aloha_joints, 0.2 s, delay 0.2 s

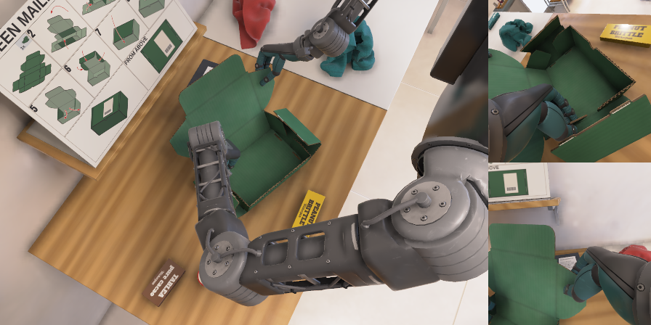R joints 66 52 -115 111 -8 -43 149, 486 -135 168, 19 56 -81, 94 -33 -1, 0, tips 14 40 123, 18 53 125, 2 50 123, -12 46 121. L joints 47 28 -82 77 63 -57 -62, 485 119 63, 25 36 -90, 26 87 42, 6, tips 15 -34 125, 24 -55 126, 6 -55 126, -10 -40 66. Torso joints 553. Base. Camera 161 483 1138, 23 -36 -91, -88 -47 -4
[0.816, 0.496, -1.431, 1.343, 1.097, -1.000, -1.085, 0.06, 0.015, -0.034, 0.125, 0.024, -0.055, 0.126, 0.006, -0.055, 0.126, -0.010, -0.040, 0.066, 1.151, 0.904, -2.006, 1.931, -0.139, -0.751, 2.595, 0.00, 0.014, 0.040, 0.123, 0.018, 0.053, 0.125, 0.002, 0.050, 0.123, -0.012, 0.046, 0.121, 0.553, 0.000, 0.000, 0.000]

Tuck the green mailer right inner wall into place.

[0.817, 0.494, -1.430, 1.339, 1.099, -1.004, -1.086, 0.00, 0.019, -0.067, 0.110, 0.020, -0.037, 0.118, 0.005, -0.040, 0.117, -0.010, -0.040, 0.062, 1.151, 0.904, -2.006, 1.932, -0.139, -0.753, 2.594, 0.04, 0.015, 0.035, 0.124, 0.019, 0.058, 0.126, 0.003, 0.054, 0.123, -0.013, 0.050, 0.121, 0.553, 0.000, 0.000, 0.000]
